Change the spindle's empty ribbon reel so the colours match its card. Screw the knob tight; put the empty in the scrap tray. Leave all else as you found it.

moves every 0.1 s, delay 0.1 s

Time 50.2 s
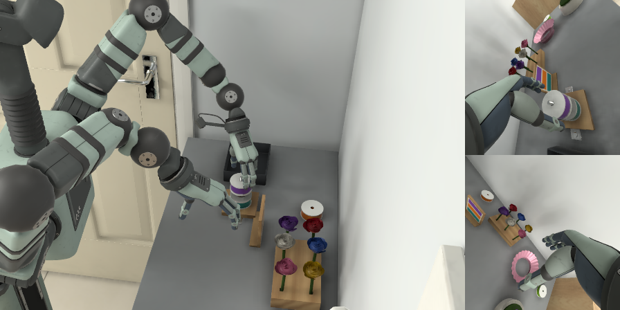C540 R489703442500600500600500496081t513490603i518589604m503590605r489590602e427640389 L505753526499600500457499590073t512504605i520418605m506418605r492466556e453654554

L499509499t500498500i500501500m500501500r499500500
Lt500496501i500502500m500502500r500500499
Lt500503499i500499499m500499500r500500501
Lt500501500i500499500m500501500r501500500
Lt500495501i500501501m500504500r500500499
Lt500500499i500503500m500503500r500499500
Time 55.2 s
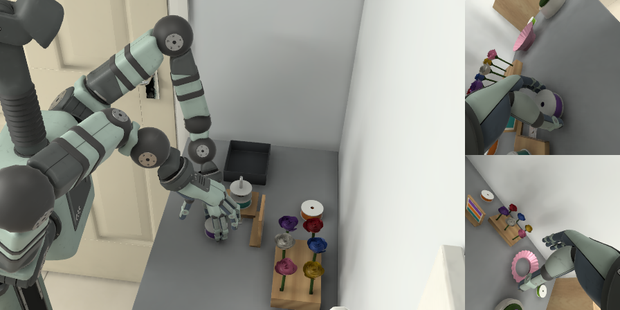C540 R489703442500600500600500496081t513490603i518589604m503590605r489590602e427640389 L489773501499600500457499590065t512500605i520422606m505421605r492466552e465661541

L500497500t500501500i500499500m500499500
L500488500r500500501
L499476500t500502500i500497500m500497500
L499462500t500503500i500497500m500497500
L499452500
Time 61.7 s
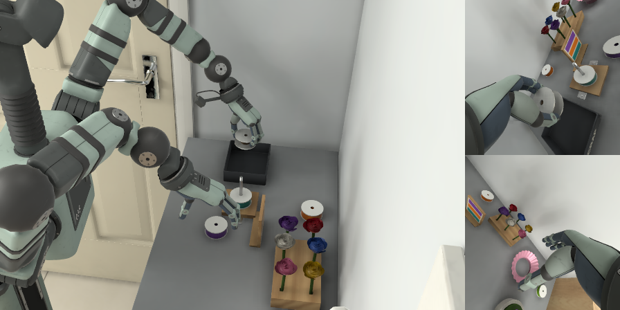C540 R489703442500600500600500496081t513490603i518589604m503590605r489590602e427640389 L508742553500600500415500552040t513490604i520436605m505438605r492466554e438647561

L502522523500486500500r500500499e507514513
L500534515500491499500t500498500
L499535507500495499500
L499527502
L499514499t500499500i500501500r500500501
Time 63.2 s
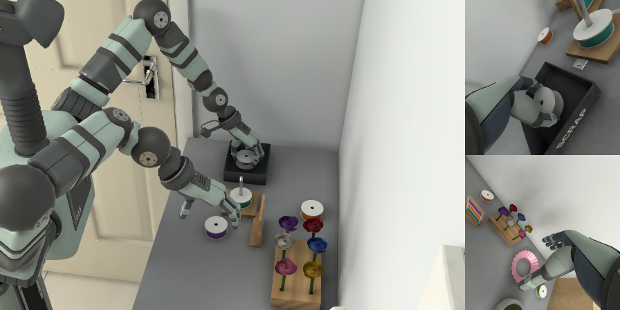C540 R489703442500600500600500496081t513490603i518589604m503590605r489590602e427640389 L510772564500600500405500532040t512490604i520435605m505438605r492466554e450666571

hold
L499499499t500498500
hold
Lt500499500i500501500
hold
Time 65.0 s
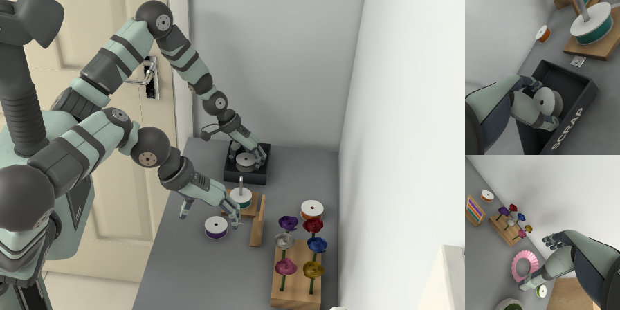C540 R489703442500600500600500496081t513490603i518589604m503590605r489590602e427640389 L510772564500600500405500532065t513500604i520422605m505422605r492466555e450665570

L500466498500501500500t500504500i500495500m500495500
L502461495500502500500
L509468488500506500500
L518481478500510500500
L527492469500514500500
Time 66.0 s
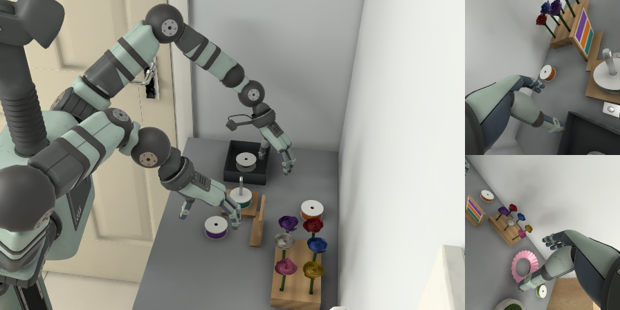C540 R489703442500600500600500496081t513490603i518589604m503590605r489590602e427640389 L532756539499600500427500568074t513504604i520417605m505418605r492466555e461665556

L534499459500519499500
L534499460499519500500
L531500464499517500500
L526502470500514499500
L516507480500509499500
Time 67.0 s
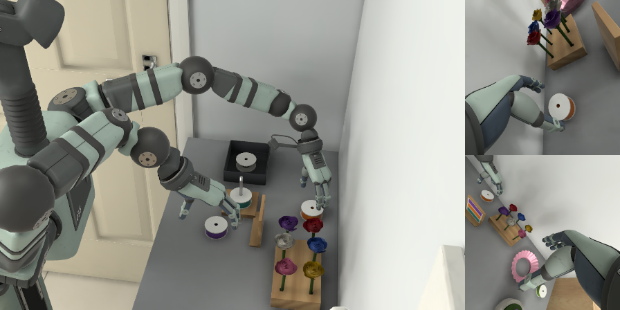C540 R489703442500600500600500496081t513490603i518589604m503590605r489590602e427640389 L551760518500600500456500590074t513504604i520417605m505418605r492466555e476689544

hold
hold
L500507499
L501515498t500498500i500502500m500502500
L501521498t500495501
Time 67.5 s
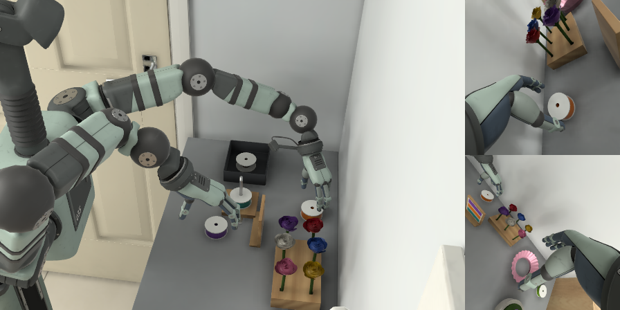C540 R489703442500600500600500496081t513490603i518589604m503590605r489590602e427640389 L552763518500600500456500590074t513504604i520417605m505418605r492466555e477690544

L500521499t500499500
L499520500
L498516499
L498509499
hold
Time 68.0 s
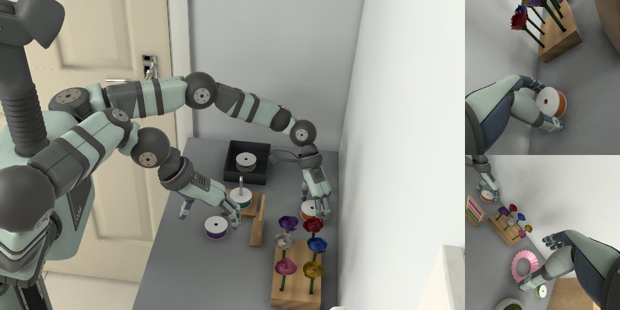C540 R489703442500600500600500496081t513490603i518589604m503590605r489590602e427640389 L552773517500600500456500590070t513502605i520419605m505419605r492466555e478700543

hold
Lt500498500i500502500m500502500
L498499500t500495500i500505500m500506500
Lt500492500i500509500m500509500
Lt500490500i500506500m500507500
Lt500496500i500505500m500505500
Lt500496500i500504500m500504500
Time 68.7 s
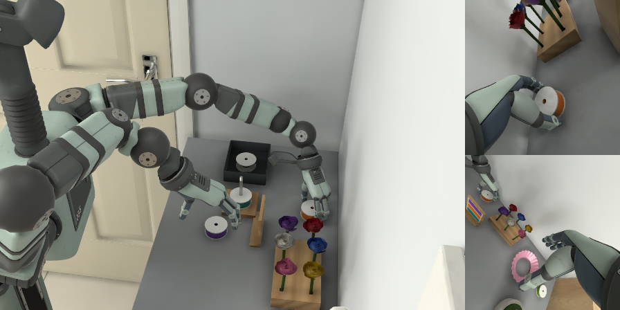C540 R489703442500600500600500496081t513490603i518589604m503590605r489590602e427640389 L552773517500600500456500590055t513495605i520427605m505427605r492466555e478700543

Lt500499500i500501500m500501500
Lt500492500i499504500m500504500r500500499
Lt501485499i499507500m500506499r500500497
Lt501483498i499508499m500508498
L498497499t501482497i499510499m500509498
L498490499m500510498r500500498
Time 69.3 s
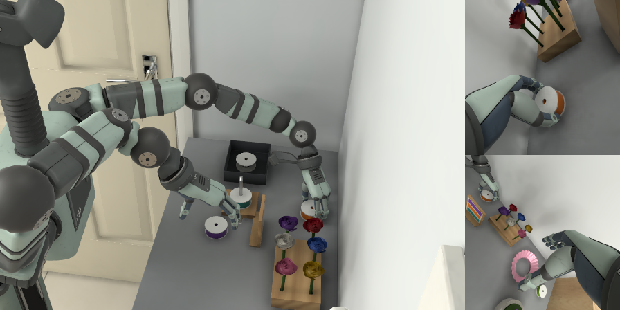C540 R489703442500600500600500496081t513490603i518589604m503590605r489590602e427640389 L552773517500600500456500590048t513491605i520430605m505430605r492466552e478700543

L499479499m500509499r500500498
L499464499t500485498i500509499m500508499r500500498
L498452500t500487499i500507500m500507499r500500498
L495445500t500490499i500506500m500506499r500500498
L491447500t500492500i499505500m500505500r500499498
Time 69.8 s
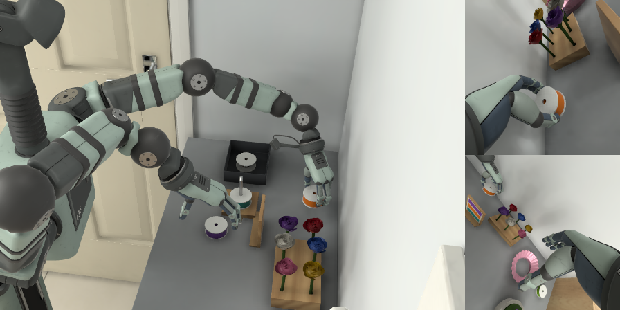C540 R489703442500600500600500496081t513490603i518589604m503590605r489590602e427640389 L552754517500600500456500590048t512491604i520430605m505430605r492466549e476686544

L478457503
L464471506t501492500
L451485508500501500500t501488499i499506500m500506499r500499499
L444494509t501483498i499508499m500508498e469458511
L442499510t501481498i499509499
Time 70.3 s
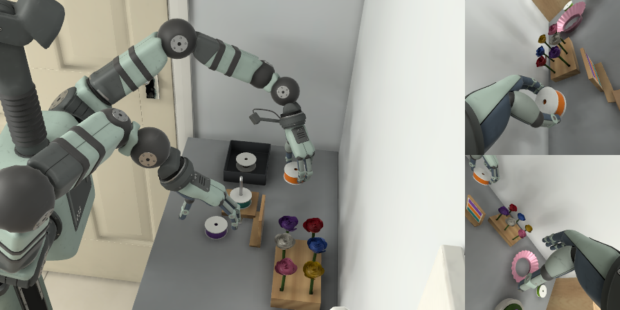C540 R489703442500600500600500496081t513490603i518589604m503590605r489590602e427640389 L533741521501600500456500590048t512492605i520431605m505431605r492465547e463661548

L442500510m500509498r499499499
L444500510t501484498i500507499m500507498
L449500508t501487499m500506499
L464502505t501488499i500506500m500505499
L479504503t501489499i499505500
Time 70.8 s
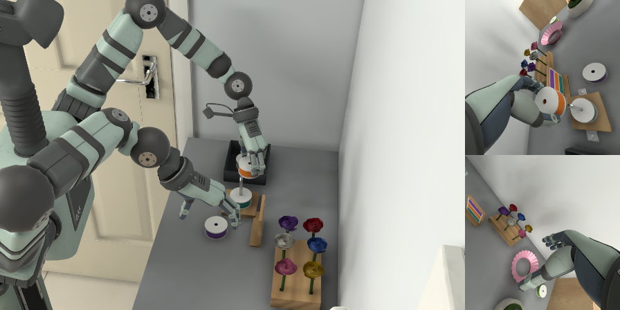C540 R489703442500600500600500496081t513490603i518589604m503590605r489590602e427640389 L508742525501600500456501590048t513491605i521431605m505431605r491464547e448648551

L491504502t501490499m500505499
L496502501
Lt500488499i499506500
L498499499t500487499i499507500m500506499
Lt500486499
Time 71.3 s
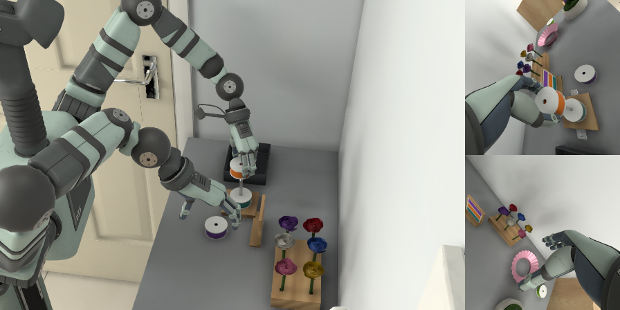C540 R489703442500600500600500496081t513490603i518589604m503590605r489590602e427640389 L505743526500600500456500590048t513492604i520431605m505431605r491464547e447648551

Lt501486499m500507499
Lt501485499i500507499
L500504500
L500508500
L499509499t501487499
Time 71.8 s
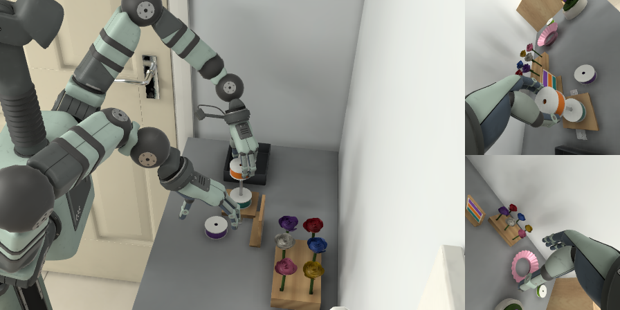C540 R489703442500600500600500496081t513490603i518589604m503590605r489590602e427640389 L505745526500600500456500590048t512491605i521431605m505431605r491464547e448649551

L499507499t501488499i499506500m500506499
L499506499t501489499
L499505500
L498504500
Lt501487499i499507499
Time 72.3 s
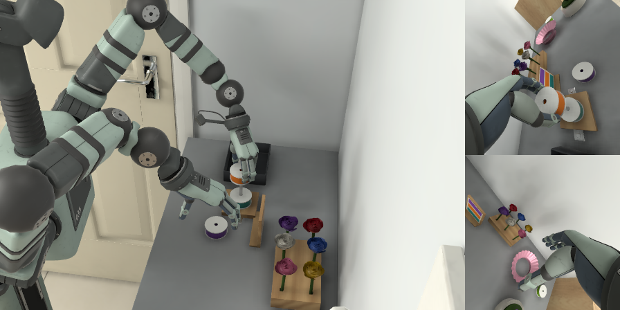C540 R489703442500600500600500496081t513490603i518589604m503590605r489590602e427640389 L505748525500600500456500590048t513491605i520431606m505431605r491464547e450650551

Lt501484498i499508499m500508499
hold
L499500499
L499509499t501487499i499507500m500507499
L499519500t501488499i500506500m500506499
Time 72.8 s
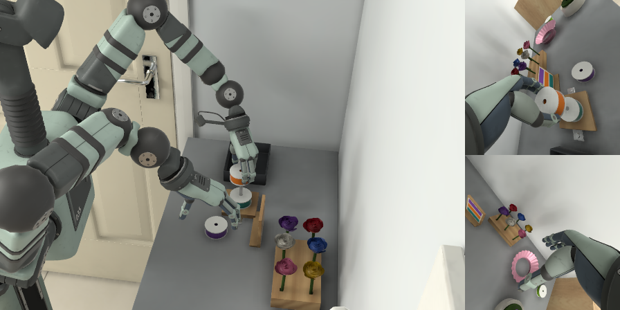C540 R489703442500600500600500496081t513490603i518589604m503590605r489590602e427640389 L505749525500600500456500590047t513491605i520431605m505431605r491464547e450650551

L499527500t501490499i500505500m500505499
L499529500
L498525500t500489499i499506499m500506499
L498516500t501488499i499507499
L498508499t501487499m500507499
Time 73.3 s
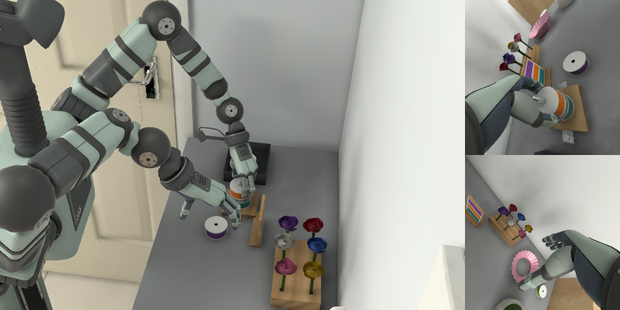C540 R489703442500600500600500496081t513490603i518589604m503590605r489590602e427640389 L506762525500600500457500590048t512491604i520430605m505431605r491464547e457658553

hold
Lt501488499m500506499
hold
Lt501492500i500504500m500504499
Lt500497500i500501500m500502500
Lt500501500i500499500m500499500
hold
Lt500501500i500499500m500499500
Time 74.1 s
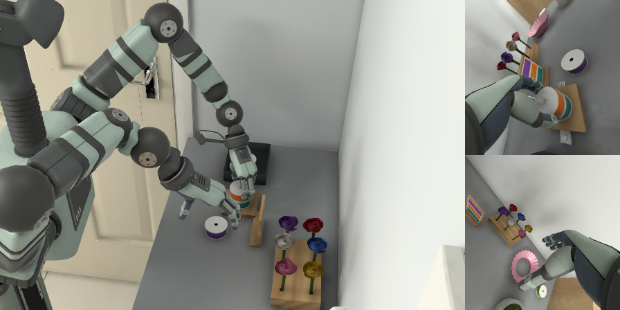C540 R489703442500600500600500496081t513490603i518589604m503590605r489590602e427640389 L505763525500600500456500590051t512493604i520429605m505429605r491464547e458659553

Li500499500m500499500
Lt500503500i500497500m500497500
Lt501506500i500494500m500493500r500501502
Lt501507500i500493500m500492500r501502505
Lm500495500r501502506
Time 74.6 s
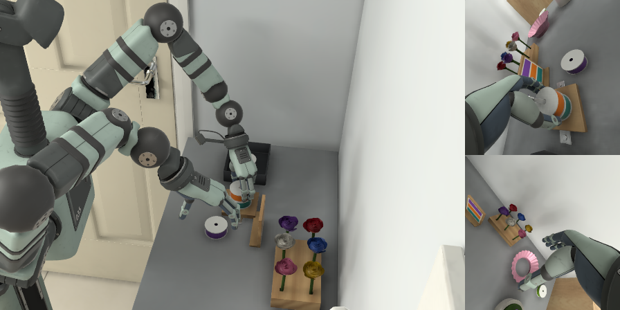C540 R489703442500600500600500496081t513490603i518589604m503590605r489590602e427640389 L505763525500600500456500590062t512498605i520424605m505423606r491465548e458659553

Lr501502506
Lt500501500
L499497500t500501500i500498500m500499500r500500503
L499488500
L499477500t500501500m500498500
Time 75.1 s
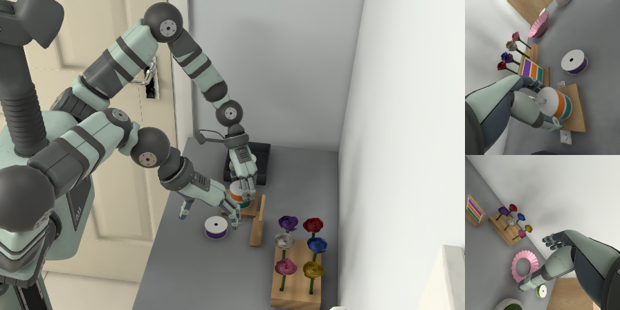C540 R489703442500600500600500496081t513490603i518589604m503590605r489590602e427640389 L505762525500600500456500590068t513501605i520420605m505421605r492466555e457658553

L500464499t500503500i500497500m500497500
L499456498
L495461493
L490472486
L482486474
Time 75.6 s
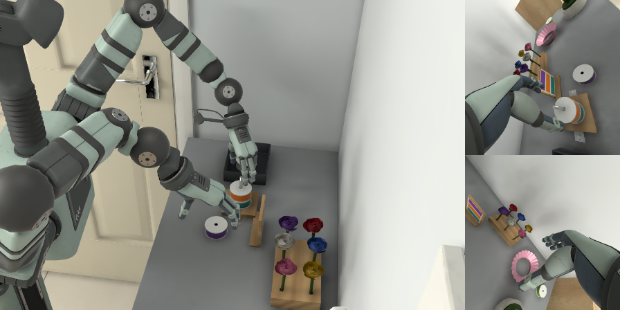C540 R489703442500600500600500496081t513490603i518589604m503590605r489590602e427640389 L504745524500600500456500590074t513504604i520417605m505418605r492466555e449649551

L475496463
L471504457
L471512458
L478526469
L486537481
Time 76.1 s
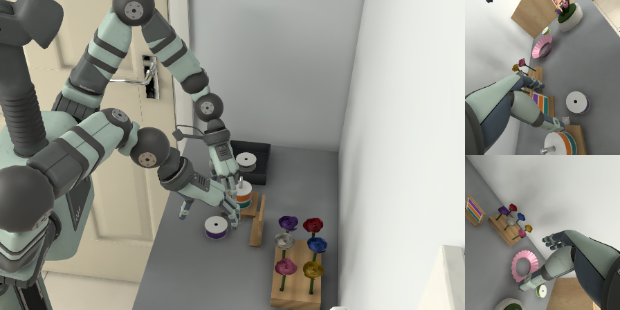C540 R489703441500600500600500496081t513490603i518589604m503590605r489590602e427640389 L491748504500600500456500590074t513504604i520417605m505418605r492466555e447644540

L493536492
L497526498
L499514500
L499505500
hold
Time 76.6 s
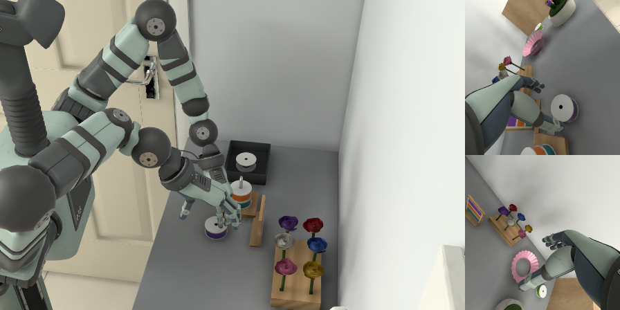C540 R489703442500600500600500496081t513490603i518589604m503590605r489590602e427640389 L490760501500600500456500590074t513504604i520417605m505418605r492466555e456651539

L499500500
hold
hold
hold
hold
L498508500
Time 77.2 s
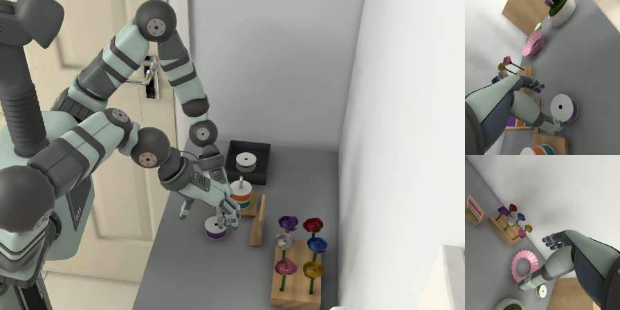C540 R489703442500600500600500496081t513490603i518589604m503590605r489590602e427640389 L490760501500600500456500590074t513504604i520417605m505418605r492466555e456651539

L498516501t500498500i499502500m500501500
L499522501t500496501
L499523501t500490501i499505501m500504500r500500498
L499521500t500499500i500501500m500501500r499500500
L499516500t500494501i500504501m500503500r500500499
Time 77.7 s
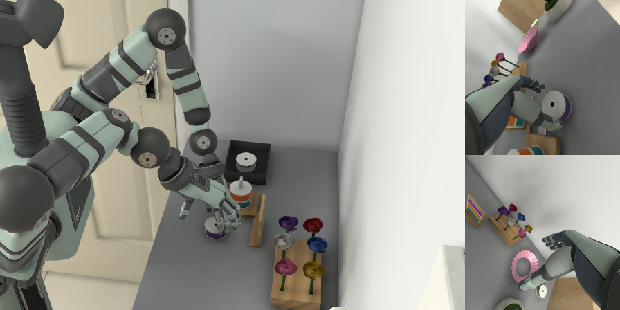C540 R489703442500600500600500496081t513490603i518589604m503590605r489590602e427640389 L490770502500600500456500590065t513498605i519420606m505420605r492466555e463659540

L498509500501500500500t500504499i500499500m500499500r500500501
hold
hold
Lt500501500m500502500
Lt500496500i500503500m500506500
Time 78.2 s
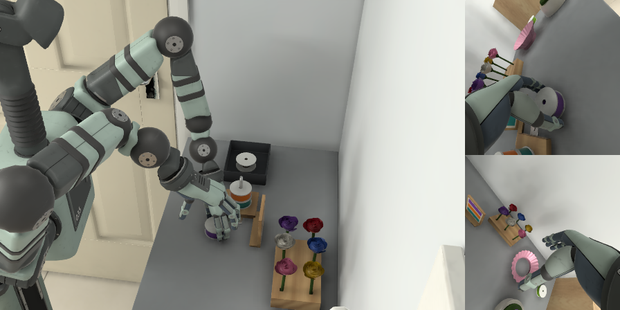C540 R489703442500600500600500496081t513490603i518589604m503590605r489590602e427640389 L490773502500600501456499590068t513501605i520420606m505420605r492466555e465661539

Lt500492500i500507500m500509500
Lt500490500i500510500m500506500
Lt500496500i500508500m500505500
Lt500496500i500502500m500504500
Lt500501500i500498500m500501500
Lt500493500i500500499m500502500r500500499
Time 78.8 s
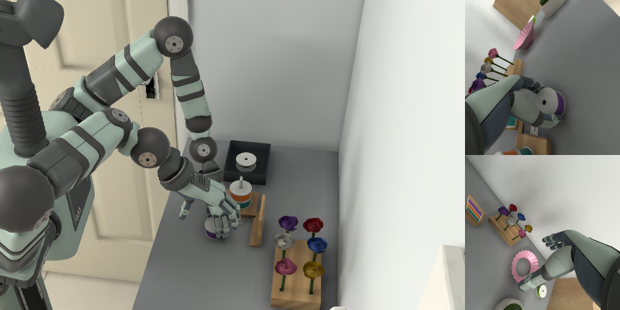C540 R489703442500600500600500496081t513490603i518589604m503590605r489590602e427640389 L490773502500600501456499590052t513493605i520428606m505429606r492466555e465661539

Lt500487499i500505500m500505499r500500497
Lt501482498i500508499m500508498
L500498500t501485498
L500491500t501483497i499509499m500512498r500500498
L499482500r500500498
L499470500t500484498r500500498
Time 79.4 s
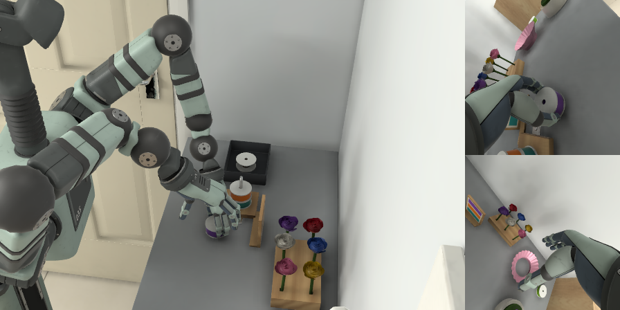C540 R489703442500600500600500496081t513490603i518589604m503590605r489590602e427640389 L490771502500600501456499590047t513490605i520430605m505430605r492466552e464660539

L499459500t500486499i500507500m500508499r500500498
L500452500t500488499i500505500m500507499r500500498
L501450502t500490499i500504500m500506499r500500498
L506455510t500491499i499503500m500505499r500499498
L512465519m500506499
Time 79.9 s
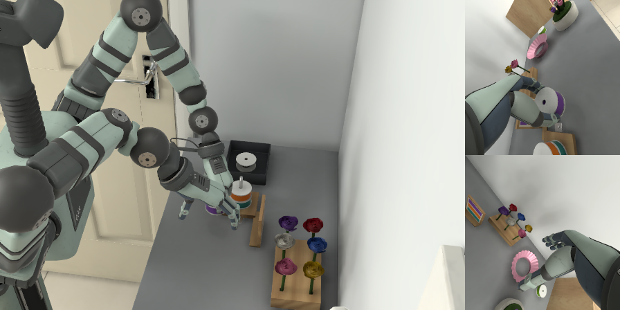C540 R489703442500600500600500496081t513490603i518589604m503590605r489590602e427640389 L491747504500600501456499590048t513491605i520430605m505430605r492466548e445642539

L520479530t500489499i499504500
L525491538t501486499i500506500m500508499r500499499
L526498540t501485498m500509498
L523500536i500507499
L516502525
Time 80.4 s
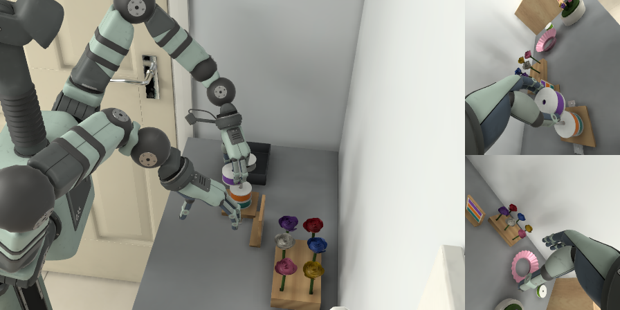C540 R489703442500600500600500496081t513490603i518589604m503590605r489590602e427640389 L503742522500600501456499590047t513490604i520430606m505430605r492464547e445645549

L508504513t500486499i499506500m500508499
L502503505500500500500t500488499i499504500m500507499
L500501502t500490499i499503500m500506499
hold
Li499504500
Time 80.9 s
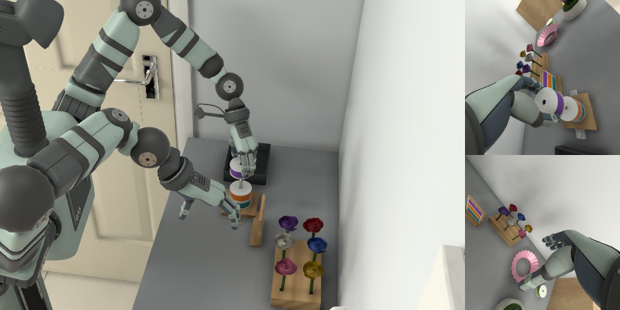C540 R489703442500600500600500496081t513490603i518589604m503590605r489590602e427640389 L505743526500600500457499590048t513491604i520430605m505430605r492464547e447647551

Lt500488499i499505500m500507499
Lt501487499
L499500499t501486499i500506500m500508499
L499504499
L499509498
L499509498
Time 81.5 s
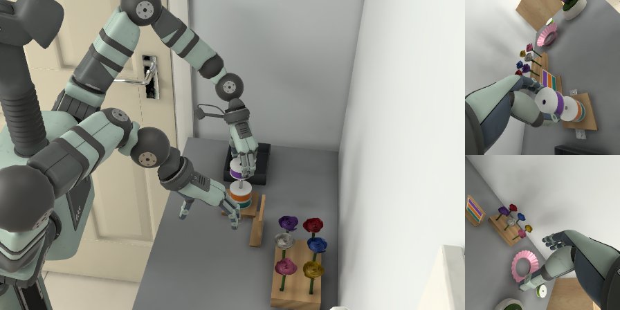C540 R489703442500600500600500496081t513490603i518589604m503590605r489590602e427640389 L505744525500600501456499590048t513490605i520430606m505430606r492464547e447648551

L499508499
L499506500t500488499
L499505500
L498503500i499505500m500507499
hold
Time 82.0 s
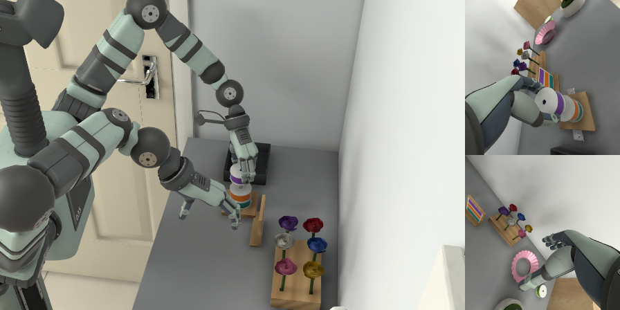C540 R489703442500600500600500496081t513490603i518589604m503590605r489590602e427640389 L505748525500600500456500590048t513491605i520430606m505430606r492464547e450650551

hold
L499499499t500487498i499506499m500508498
L499501499t500485498
L499510499
L499519500t500486499
L499520500t500488499i500505500m500507499
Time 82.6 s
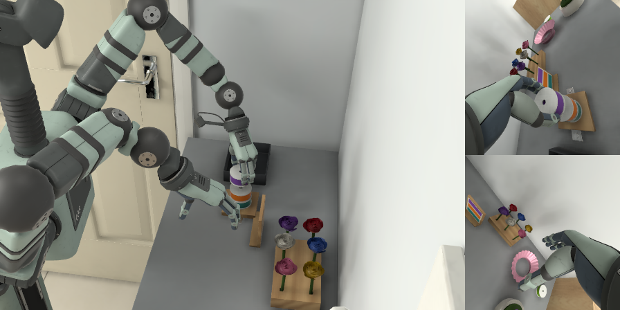C540 R489703442500600500600500496081t513490603i518589604m503590605r489590602e427640389 L505750525500600500457499590047t513491604i520430605m505430605r492464547e451651551

L499515500t500489499i500504500m500506499
L499507499
L499502499
Lt501489499
Lm500507499
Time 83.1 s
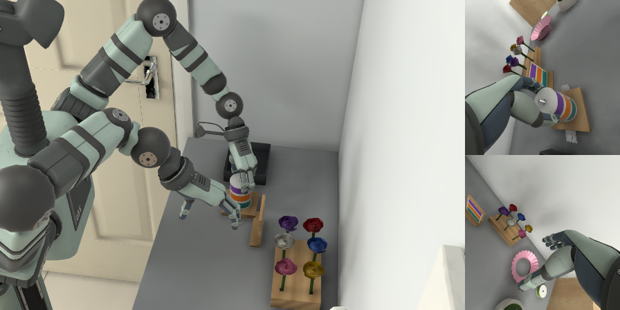C540 R489703442500600500600500496081t513490603i518589604m503590605r489590602e427640389 L505757525500600500457500590048t513491604i520430605m505430605r492464547e455655552

Lt500491500i499503500m500505500
Lt500497500i500501500m500502500
Lt499500500i500499500m500499500
Lt500501500
Li500499500m500499500
Lt500501500i500499500m500499500
Lt500503500i500497500m500497500
Lt500507500i500494500m500494500r500501502
Lt500508500i500493500m500493500r500501504
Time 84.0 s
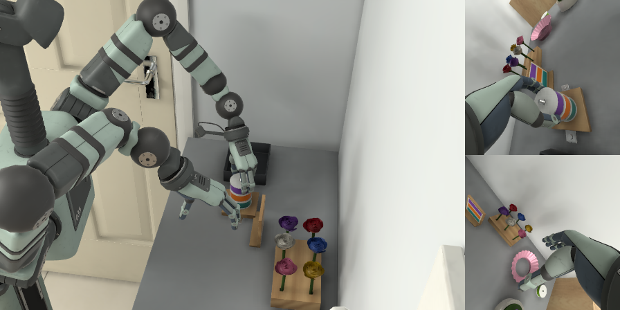C540 R489703442500600500600500496081t513490603i518589604m503590605r489590602e427640389 L505757525500600500456500590054t513494605i520427605m505427605r492464547e455655552

Lt500505500r500500505
Lr500501505
Lr500501504
L499498500t500501500i500499500m500499500r500501503
L499490500r500500502
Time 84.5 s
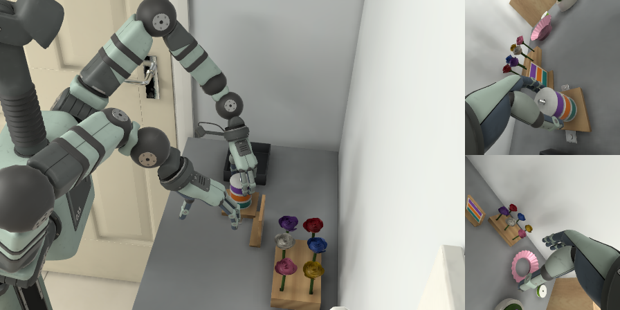C540 R489703442500600500600500496081t513490603i518589604m503590605r489590602e427640389 L505757525500600500456500590066t513500605i520421605m505421605r492466553e455655552

L499480500t500499500i500502500m500502500
L497471500t500495500i500505500m500505500r500500501
L495468501t500491500i500509500m500509500
L487475506t500490500i500505500m500505500
L477486512t500496500i500505500m500505500
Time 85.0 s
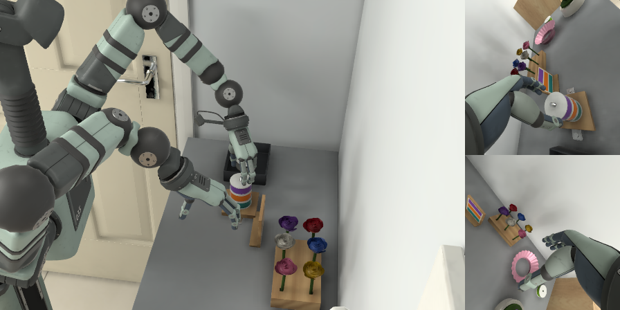C540 R489703442500600500600500496081t513490603i518589604m503590605r489590602e427640389 L504747526500600500456500590059t513497605i520425605m505425605r492466555e448649551

L466494519t500497500i500503500m500504500
L459500524t500498500m500503500
L457508524t500501500i500501500m500501500
L463517520t500499500i500501500m500501500
L475529514t500492499i500504500m500505499r500500499
